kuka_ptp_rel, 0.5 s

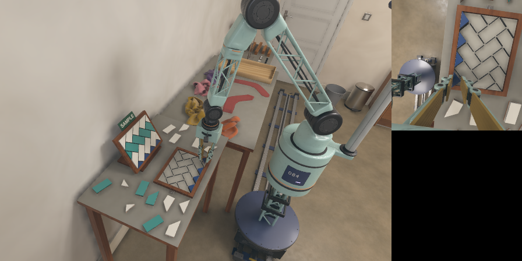R joints 66 40 132 -7 8 -59, 255 -507 64, -2 1 -100, 0 -100 -1, 26. Torso joints 227. Base. Camera 1214 -274 1084, -73 -23 -65, -38 92 10

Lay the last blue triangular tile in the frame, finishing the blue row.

PTP_REL {A1 -0.22, A2 0.73, A3 -0.17, A4 0.08, A5 -0.66, A6 0.12}
GRIP(20.7)
